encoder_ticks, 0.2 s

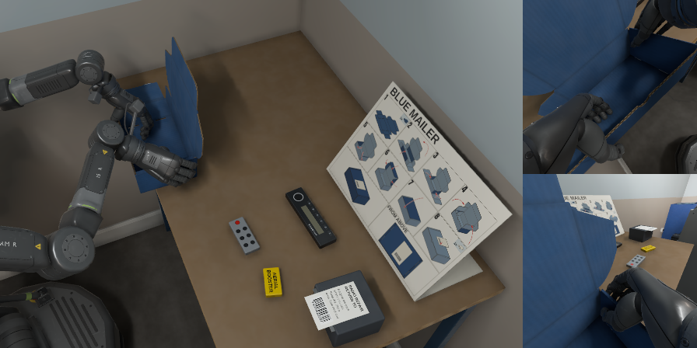R joints 42 11 -56 78 -16 -92 135, 600 -130 918, 64 9 -76, 22 -97 8, 17, tips 14 29 123, 21 61 123, 4 60 124, -12 59 121, -28 61 110. L joints 42 11 -31 71 39 -79 0, 540 87 884, -26 -5 -96, -85 48 21, 57, tips 15 -10 124, 21 -84 125, 5 -80 124, -12 -80 121, -27 -86 110. Torso joints 385. Base. Camera 243 -923 1941, 38 50 -78, 80 -60 0
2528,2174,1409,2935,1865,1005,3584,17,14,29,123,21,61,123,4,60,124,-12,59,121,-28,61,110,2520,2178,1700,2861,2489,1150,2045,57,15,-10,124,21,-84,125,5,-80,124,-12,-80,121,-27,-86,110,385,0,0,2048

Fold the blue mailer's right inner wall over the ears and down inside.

2537,2163,1412,2901,1859,1025,3594,0,17,47,118,20,56,122,4,57,123,-12,59,122,-28,61,110,2520,2171,1694,2821,2494,1148,2033,60,14,-12,125,22,-84,126,4,-91,128,-13,-95,122,-27,-86,110,385,0,0,2048
